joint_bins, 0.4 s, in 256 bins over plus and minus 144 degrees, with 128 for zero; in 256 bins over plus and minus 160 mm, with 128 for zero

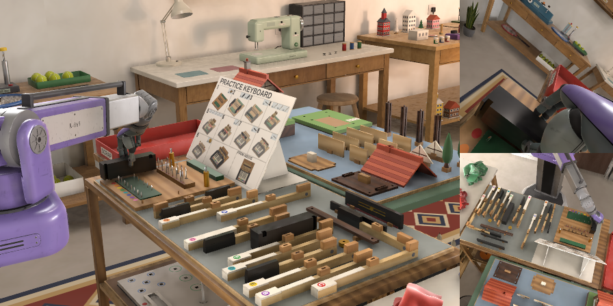R joints -46 82 165 33 -60 -60, 468 569 74, -2 0 -100, -9 100 1, 29, tips 15 25 122, 23 69 123, 6 69 123, -8 28 65, -17 31 56. Torso joints 687. Base. Camera -64 -1280 714, 41 86 -31, 90 -44 -4

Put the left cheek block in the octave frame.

128 127 130 128 129 128 39 128 128 128 128 128 128 128 128 128 128 128 128 128 128 128 128 128 128 128
